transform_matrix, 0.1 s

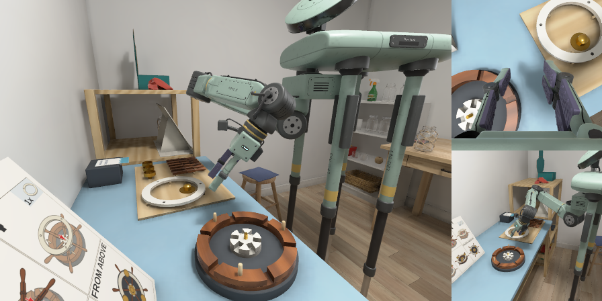R 535 268 921, 58 -10 -81, -19 -98 -1, 52. Base. Camera 577 770 1144, -13 -95 -28, -99 13 0
matrix: 0.795 -0.188 0.577 0.535 -0.157 -0.982 -0.104 0.268 0.586 -0.008 -0.810 0.921; gripper: 0.052
base: 0.000 0.000 0.000

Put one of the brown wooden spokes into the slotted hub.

matrix: 0.720 -0.483 0.499 0.554 -0.395 -0.876 -0.277 0.210 0.571 0.002 -0.821 0.921; gripper: 0.018
